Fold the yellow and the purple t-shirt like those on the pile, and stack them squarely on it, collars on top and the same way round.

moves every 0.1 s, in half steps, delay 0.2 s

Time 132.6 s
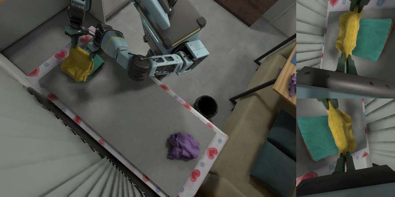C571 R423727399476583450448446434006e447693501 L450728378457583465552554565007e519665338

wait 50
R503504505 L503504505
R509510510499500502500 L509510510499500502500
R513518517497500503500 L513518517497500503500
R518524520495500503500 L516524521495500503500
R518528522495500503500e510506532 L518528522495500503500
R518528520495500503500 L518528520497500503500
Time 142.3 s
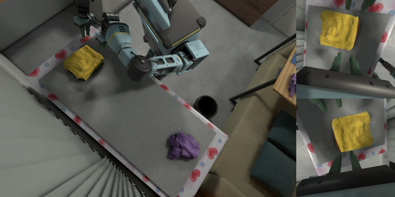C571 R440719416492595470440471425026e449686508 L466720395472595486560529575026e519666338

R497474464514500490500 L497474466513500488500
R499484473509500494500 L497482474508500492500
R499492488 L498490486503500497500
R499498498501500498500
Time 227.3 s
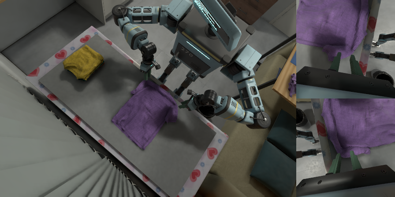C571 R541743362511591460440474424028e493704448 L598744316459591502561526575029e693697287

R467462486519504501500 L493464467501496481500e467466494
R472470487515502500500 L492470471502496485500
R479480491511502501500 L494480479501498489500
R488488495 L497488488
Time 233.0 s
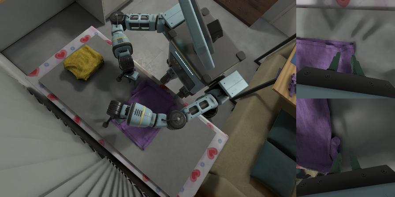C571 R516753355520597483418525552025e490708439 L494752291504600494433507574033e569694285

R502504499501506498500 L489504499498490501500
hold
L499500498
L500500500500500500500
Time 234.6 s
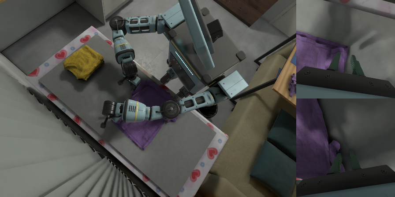C571 R519760351514598488424518562025e490711432 L489758294505600496422506563033e564697296

R514504490506500509500 L501516502
R508508492508500508500 L501518502
R507510494506500507500 L500516500
R503510497503500505500 L501514502
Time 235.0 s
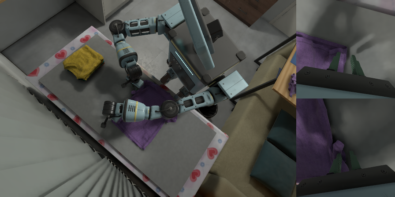C571 R522761349508599493423511562025e490711425 L489761295505600496422506563033e563699297

R502508499
hold
R500500500
hold
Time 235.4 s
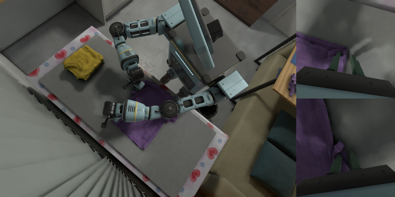C571 R523763348505600495422507563025e491712422 L489764295505600496422506563033e563700298

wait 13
R500502500 L500502500
R500504500 L500504500
R500506500 L500506500
R500506500 L500506500
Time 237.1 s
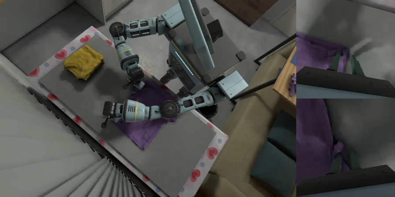C571 R523763348505600495422507563025e491712422 L489764295505600496422506563033e563700298

L500506500
R500504500 L500506500
R500504500 L500506500
L500506500
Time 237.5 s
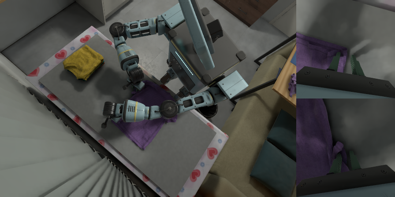C571 R523763348505600495422507563025e491712422 L489765295505600496422506563033e563701298

R500502500 L500506500
hold
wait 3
R500502500502500501475 L501504498500500500468
R501502498 L503504497
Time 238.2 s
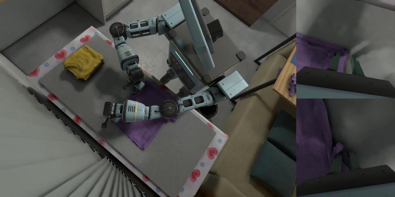C571 R523764348505600495422507563025e491712422 L489766295505600496422506563033e563701299

R505502497500500500500 L505504495
R503502497 L503504497
R503504497 L503506497
R505504495 L507506496
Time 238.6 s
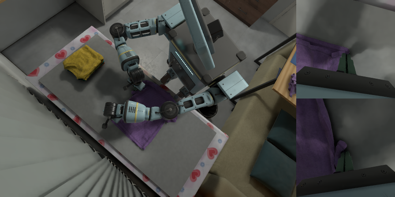C571 R524764348505600495422507563002e491712421 L490765294505600496422506563003e564701297

R505504495 L509506494
R505504495 L509506494
R505504497 L507506494
hold
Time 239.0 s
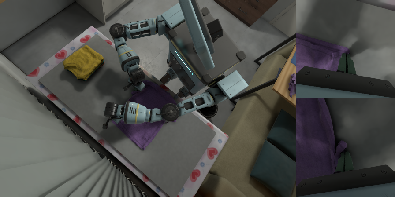C571 R524764347505600495422507563002e491713420 L491765294504600496422506563002e565702294

R503504497
hold
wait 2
R499500502499502498500 L503504495
R494496508499506498500
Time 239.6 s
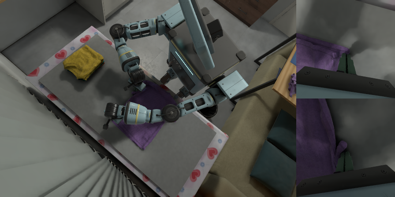C571 R525764347505600495422507563002e491713420 L492765293504600496422506563002e566702293

R489492515499510496500 L501502498
R487488522498514494500 L501500498501498498500
R486488524498516492500
R486490526498518492500 L500498500
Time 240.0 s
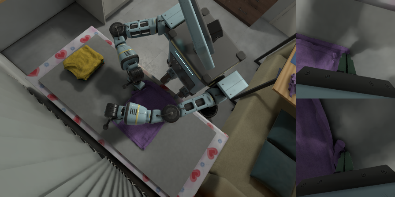C571 R523763349507600494426509567002e491713422 L492765293505600496422506563002e566702292

R487494528498520494500
R489494530498520494500 L500498500
R489494530498520494500
R491494529498520492500 L498498501
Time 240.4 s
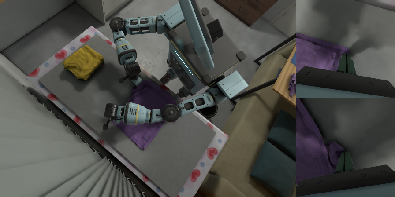C571 R520761355511599492437513576002e490712431 L492765293506600497422506562002e565701293

R493494529500520492500
R495494528500522492500 L501498502
R497494528500524492500
R499492527500522492500 L500498500
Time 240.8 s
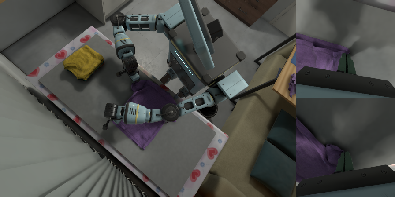C571 R519759361515598489450517585001e491712441 L492764293506600497422506562002e565701294

R500492523498518492500
R501494518498512494500
R501498510
R501500502502502499500
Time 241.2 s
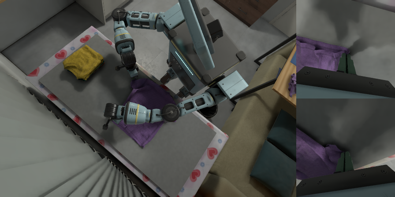C571 R518757367518597485464521591001e492711449 L492764293506600497422506562002e565701293

hold
hold
hold
R504490499501500502500 L501496498501500502500
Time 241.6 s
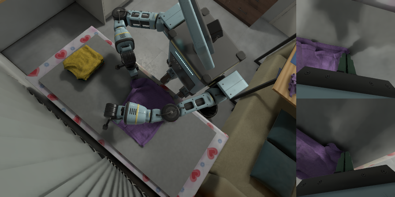C571 R519757367519597485465520592001e493711450 L492764293506600497422506562002e565701293

R507478494503498505500 L503492497503500505500
R513466488506494509500 L505486495506500509500
R518460483509492510500e484476448 L505484495509500510500
R522458480511494510500 L507482494509500510500
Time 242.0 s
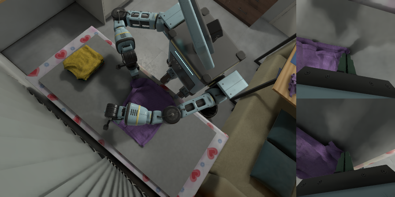C571 R519754366516598487464518591001e492710448 L492763293503600498422503562002e566701290

R526460479511494510500 L507482494509500510500
R527464476509494510500 L509484494509500510500
R530466474509492510500 L509484494509500510500
R532470471509494510500 L511486493507500511500
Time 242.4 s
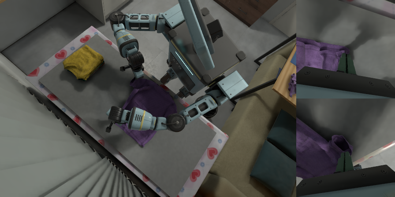C571 R525745362509599495458509590001e489705436 L493759291495600505422494562002e571701281

R534474471509494510500e503460423 L510488491507500511500
R536478470509494510500e505446424 L510490491509500510500
R535482468509494510500e511444425 L510492491509500510500
R537490468509492510500e518448425 L512494491509500510500
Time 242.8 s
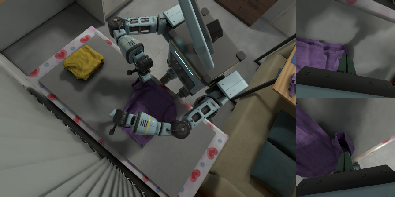C571 R531739356502600502453499588001e488699420 L495756290488599510423484562002e577701273

R539492467509492510500 L512492491509500510500
R541496467509494510500e526492423 L512496491509500510500
R541500467509494510500 L510498491507500511500
R538506465509494510500 L512500491507500511500
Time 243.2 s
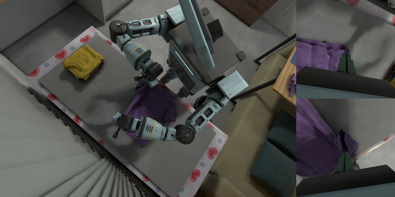C571 R540737349494599509449489586001e492688404 L498755288480597516424475560002e584703267

R537510466509494510500 L512498491507500511500
R537514468508494508500 L512502491509500510500
R538516470509492510500 L510504491509500510500
R536522470509492510500 L510506491508500508500
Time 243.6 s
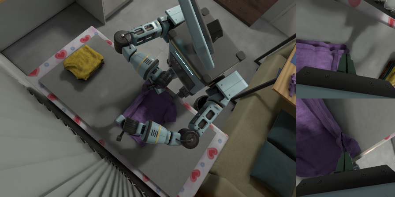C571 R548738342486598515447480582001e499688388 L500754286473594521427466559002e590705261

R534526471507494511500 L509506494507502511500
R530530474507494511500 L509510494507502511500e527510485
R528534474509494510500 L508510492509500510500
R529536476508494508500 L508510492509500510500
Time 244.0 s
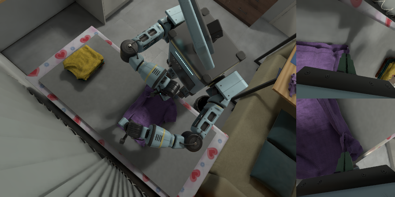C571 R555743335478595520445470578001e508689375 L502756284466590527430457557002e596709258

R527540478508492508500 L507514494509500510500
R522540482509492510500 L505514495507500511500
R518542483509494510500 L505514495507500511500
R515536486506494509500 L503512497506500509500
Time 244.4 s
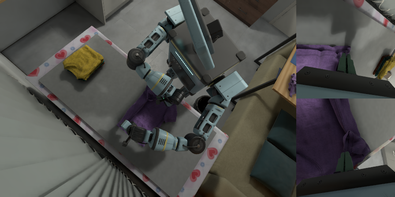C571 R561752330470592526443461573001e517692366 L504759283460586532433449554002e602712255

R510526491504496507500e525522485 L503510497506500507500
R505514497503498503500e513518493 L502504499
hold
hold
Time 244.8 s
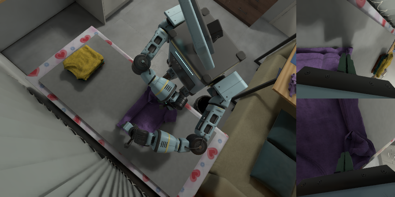C571 R564758328464589529443454569001e525697360 L505761282455582536436443552002e606715254

hold
L500502500
hold
hold
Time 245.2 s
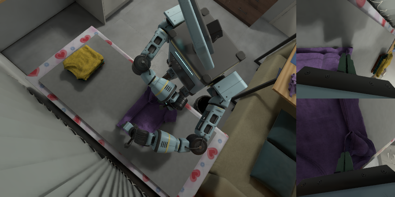C571 R564759328464589529443454569001e526698360 L505761282455582536436443552002e606715254

hold
R501500496498500499500
R503500489497500497500
R504498484494502493500
R507498480492502492500
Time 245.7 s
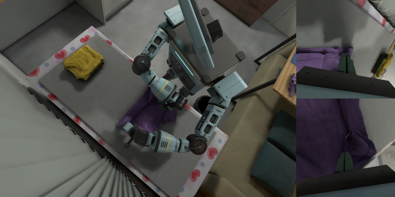C571 R564759327464589528443455569001e525698360 L505761282455582536436443552002e606716254

R507498478492502492500
R507500478494502491500e500488500
R506500482494502493500
R505498488495502495500
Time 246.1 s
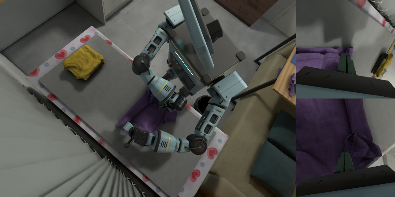C571 R565758323470592524442463572001e525698360 L505761282455582536436443552002e606716254

R502500493
hold
R500500500
hold
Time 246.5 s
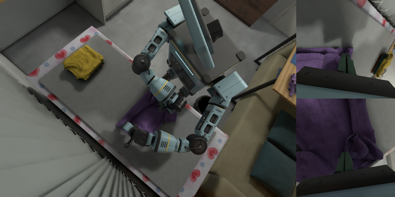C571 R566758320473594521441466574001e525696360 L505761282455582536436443552002e606715254

hold
hold
R500500500500500500519 L500498500500500500520
R501498498 L501496498
hold
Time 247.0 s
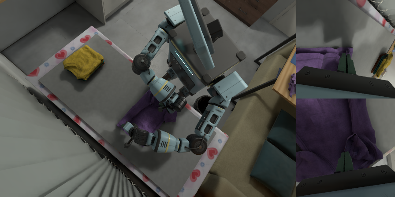C571 R566758320473594521441466574001e525696360 L505761282455582536436443552002e606715254

R502498499e500512500 L501498498
R502498499 L502498499
L502496499
R501498498
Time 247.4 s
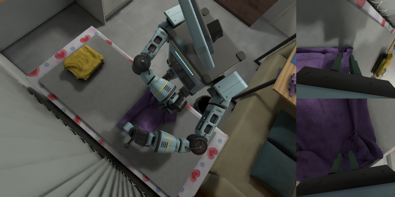C571 R566758320473594521441467574020e525697360 L505760282455582536436443552022e606715254

hold
hold
hold
R504492499498500499500 L507494494
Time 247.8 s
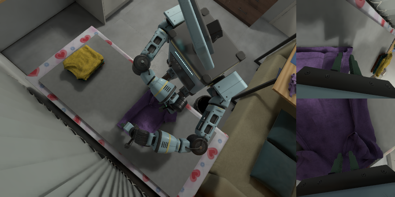C571 R567757320473594521441466574020e526698360 L505760282455582536436443552022e606715254

R507480496497500495500 L514484490
R509468494494500493500e493474504 L519470485
R507462494494500491500e489458505 L523464484499500498500
R501458496493496489500e482462511 L526460479493500489500
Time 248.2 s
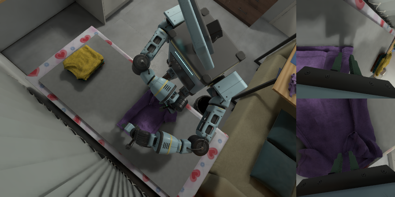C571 R568755319475595520441469574020e525697360 L507758280455582536436443552022e608714253

R498460499492492486500e474478519 L528462482485500481500
R488460501492492486500 L527460483482500478500
R480462503492492486500 L528462487481500476500
R475462507492490486500 L528462489481500474500
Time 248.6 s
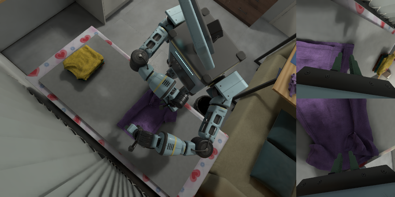C571 R568746318483598513436479573020e521690362 L513749276462588529432452555022e610708250

R469464508491490488500 L529460491481500474500
R469472508493494489500 L523468494484500479500
R475480507496496491500 L515476496488500487500
R488490503 L508488498494500493500
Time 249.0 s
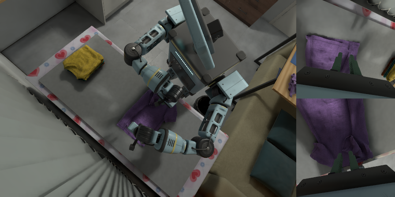C571 R562738320492600506429490570020e513688370 L519741274479596517425473560022e606699251

R496496501
hold
hold
hold
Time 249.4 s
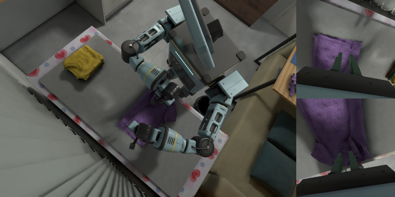C571 R560736321495600504428493569020e509688373 L520738273484598513424479561022e604696251

hold
hold
L501502502
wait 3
B500499503
B500496512
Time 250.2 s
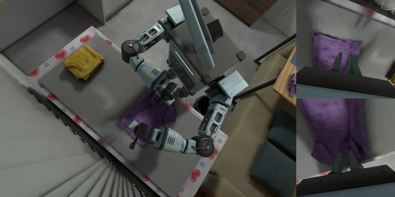C571 R560736321495600504428493569020e509688373 L520739274483598513424479561022e604696251

R500500500 B500493525
B501489538
B501485549
B501482559
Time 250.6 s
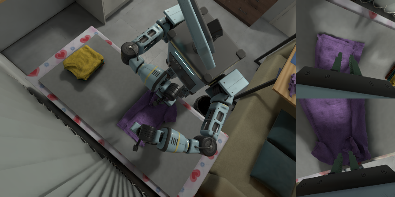C571 R562736320495600504425493565020e509688371 L525739271483598512421479557022e608696252

B502480567
B503478573
B503478576
L498500499 B502478577
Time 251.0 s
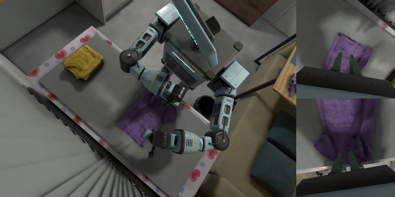C571 R569736317494600503414493551020e508688359 L542738262481598509412479542022e625696258

B502478575
B502479571
B502481565
B501483557
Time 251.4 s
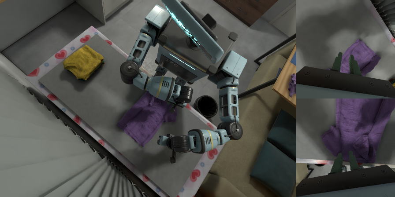C571 R579736316493600502405493530020e510688342 L564738256479598504405479521022e647696271

B501486546
B501490534
B501494522
B500497509
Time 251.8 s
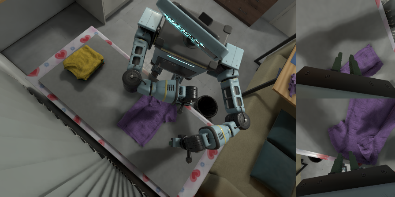C571 R585736316493600501401493515020e513688331 L580738255479598501402479505022e660696284

hold
hold
hold
hold
